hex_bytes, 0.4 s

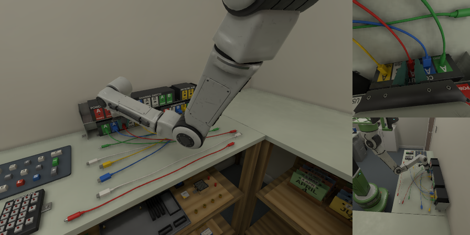R -272 376 692, -21 91 36, -86 0 -51, 21. Base. Camera 419, -1 45 89, 100 3 0

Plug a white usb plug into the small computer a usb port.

9958975C87337F7643B98800800800
